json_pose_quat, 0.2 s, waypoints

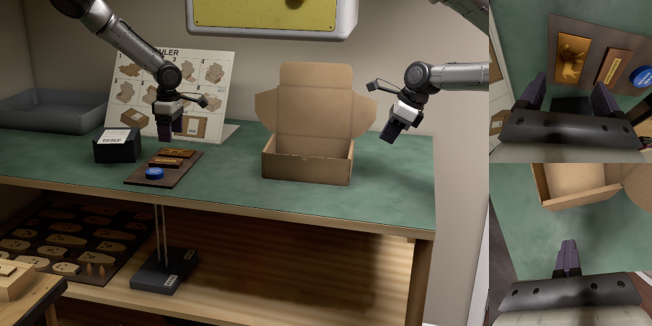R 334 -221 971, -2 42 -91, 100 3 0, 0. L 348 395 917, 0 0 -100, -100 -4 0, 76. Base. Camera -1067 -268 1468, 88 27 -39, 29 -96 -1
{"right": {"position": [0.334, -0.221, 0.971], "rotation": [0.157, -0.679, -0.702, -0.149], "gripper": 0.000}, "left": {"position": [0.348, 0.395, 0.917], "rotation": [0.001, 0.722, -0.692, 0.000], "gripper": 0.076}, "base": [0.000, 0.000, 0.000]}

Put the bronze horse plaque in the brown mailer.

{"left": {"position": [0.350, 0.388, 0.900]}}
